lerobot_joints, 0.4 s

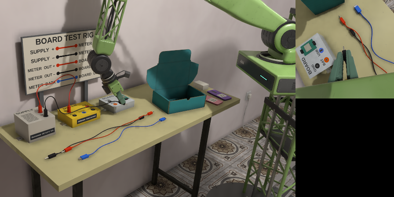R joints 4 62 105 -16 42 -6, 720 -86 874, -48 -15 -87, -29 96 -1, 10. Torso joints 857. Base. Camera 879 1272 1502, -18 -90 -40, -98 16 8
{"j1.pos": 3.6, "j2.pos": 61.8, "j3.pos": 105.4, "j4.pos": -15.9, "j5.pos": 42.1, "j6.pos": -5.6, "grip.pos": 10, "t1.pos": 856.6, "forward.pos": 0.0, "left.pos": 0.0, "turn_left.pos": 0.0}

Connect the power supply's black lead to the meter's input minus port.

{"j1.pos": 4.7, "j2.pos": 58.9, "j3.pos": 108.5, "j4.pos": -4.9, "j5.pos": 28.5, "j6.pos": -6.1, "grip.pos": 0, "t1.pos": 856.6, "forward.pos": 0.1, "left.pos": 0.1, "turn_left.pos": 0.0}
